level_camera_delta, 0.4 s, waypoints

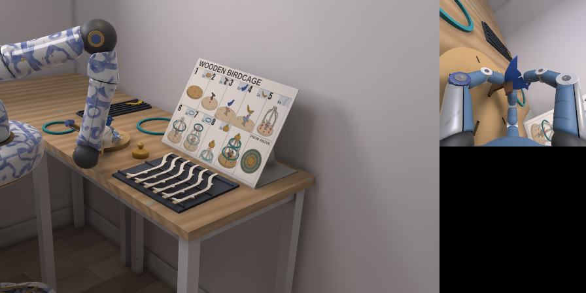R -335 616 1611, -1 0 100, 85 -53 1, 34, tips 0 -24 131, 24 15 135, -20 10 131. Base. Camera 1478, 2 38 92, 100 -6 0

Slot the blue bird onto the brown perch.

R501487451500500500513t500493501i504500498m493505501
